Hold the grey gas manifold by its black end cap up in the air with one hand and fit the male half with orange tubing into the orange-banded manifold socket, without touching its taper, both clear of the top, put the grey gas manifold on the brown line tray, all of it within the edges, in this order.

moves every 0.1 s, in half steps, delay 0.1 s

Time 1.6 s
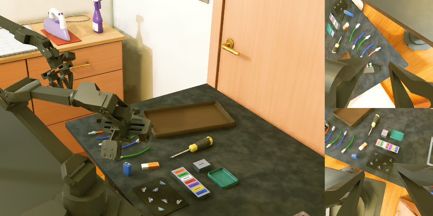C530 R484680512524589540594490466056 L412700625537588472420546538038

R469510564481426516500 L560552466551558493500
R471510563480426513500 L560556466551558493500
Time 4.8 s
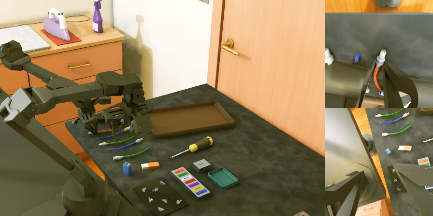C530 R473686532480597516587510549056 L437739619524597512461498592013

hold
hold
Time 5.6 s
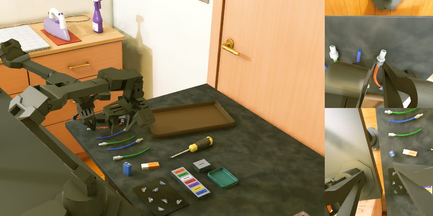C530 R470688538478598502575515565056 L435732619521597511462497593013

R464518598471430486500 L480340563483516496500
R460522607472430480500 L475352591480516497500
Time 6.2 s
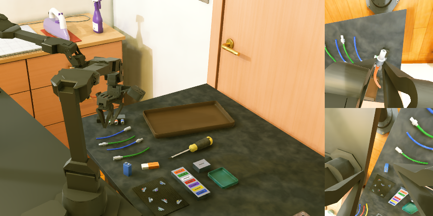C530 R460695562501595470532528591056 L428705637520598495477510597013

R453536635491452465500 L461378602475514477500
R453540635495456464500 L460382607478512474500
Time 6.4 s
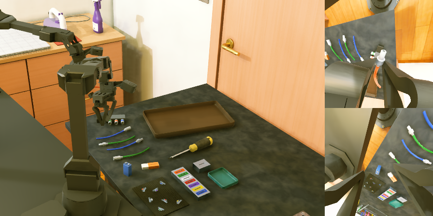C530 R456698573514593467520530593056 L425698645523597487483517597013

R452540632501462465500 L460388605481510470500
R452540632505466464500 L462396600483508469500
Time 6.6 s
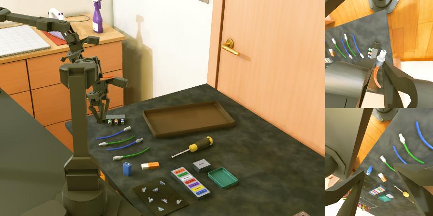C530 R452702583528590467511531595056 L421691654527594481488523597013

R452540632509470465500 L469414579487504472500
R452542632513472466500 L475432558489502477500
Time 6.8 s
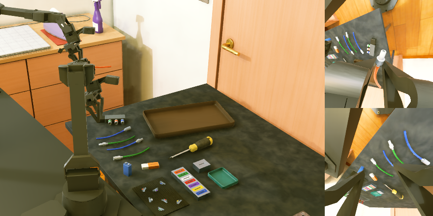C530 R448706593539587471505529595056 L418685662533591476492528596013

R452544630515474467500 L484450531
R453546628519478468500
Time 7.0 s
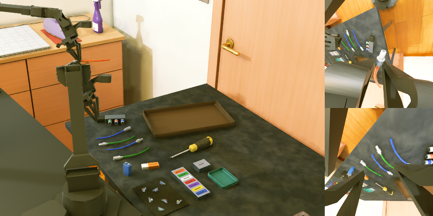C530 R444711603549584477500527596056 L417682667537589474494530595013

R450546630524480469500 L497466503499500489500
R450546630528482472500 L498470500
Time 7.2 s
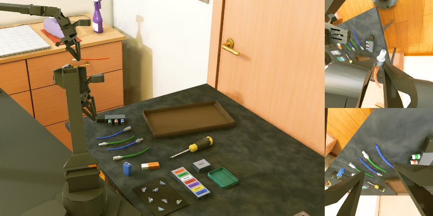C530 R440716613558580483496523597056 L416681668537589473494531595013

R451544626531486475500
R455540619533488477500
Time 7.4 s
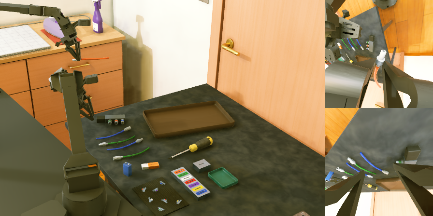C530 R436721623564576492492517598056 L416681668538588473495531595013

R465530594529492483500
R476516570526494488500
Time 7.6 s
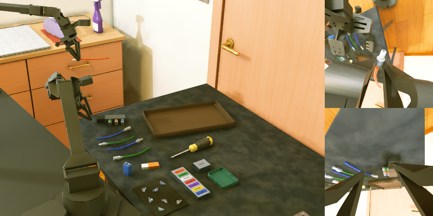C530 R433726632569573500490510599056 L416681668538588473495531595013

R487500544
hold
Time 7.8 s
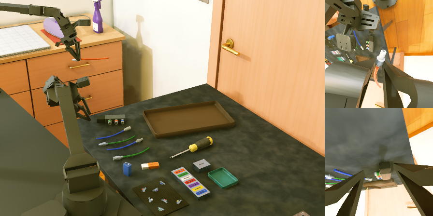C530 R431728637571570505489505599056 L416681668538588473494531595013

R498484516509500498500
hold
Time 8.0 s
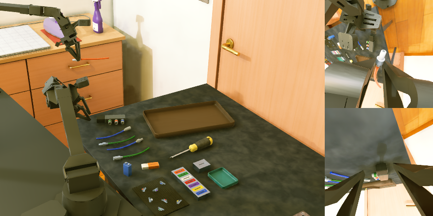C530 R430729638571570506488503599056 L416681668538588473494531595013

hold
hold
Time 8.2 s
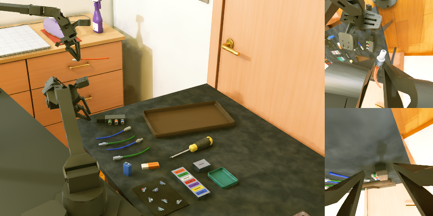C530 R431729638572569506488503599056 L416681668538588473494531595013

R511484507
R527484507507502498500
R549484509512504493500
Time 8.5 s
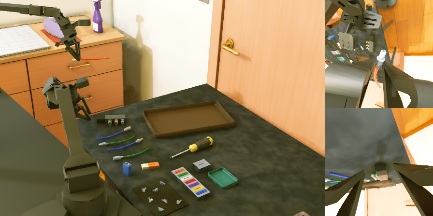C530 R431729638572569506488503599056 L416681668538588473494531595013

R565478513515506491500
R564478515517506492500
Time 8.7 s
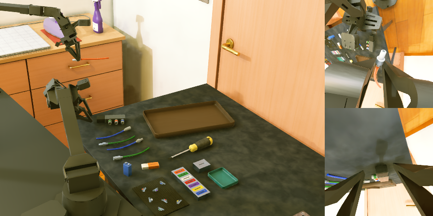C530 R433732638573568506489503599056 L416681668538588473494531595013

R552482515514504493500
R532492512511502497500
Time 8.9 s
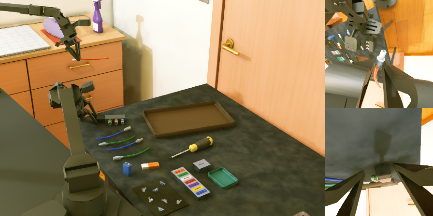C530 R439733638575566506491502600056 L416681668538588473494531595013

R527502509507502498500
R529506507
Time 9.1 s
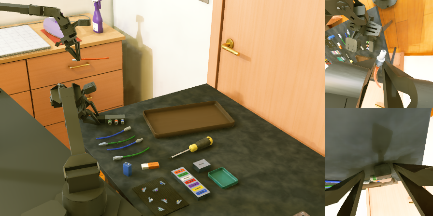C530 R440734639576564508491499600055 L416681668538588473494531595013

R530508506
R531508506
